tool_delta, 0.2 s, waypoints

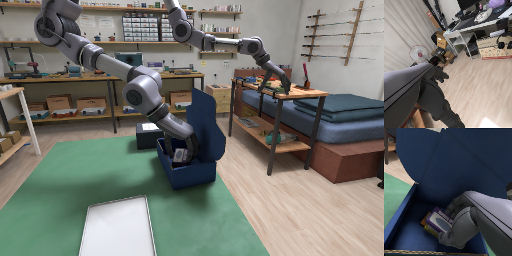R -33 311 571, 0 100 0, 100 0 1, 39, tips 15 19 124, 23 74 125, 5 73 125, -13 72 122, -33 69 109. L 373 195 961, 0 100 0, -98 0 22, 96, tips 15 12 123, 26 -105 124, 5 -106 125, -16 -106 122, -40 -102 103. Base. Camera 358, 0 36 93, 100 0 0

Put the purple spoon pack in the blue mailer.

R499500505500500500485t501511498i500494499m500497499r500497499l500500500 L500500500 B500500500
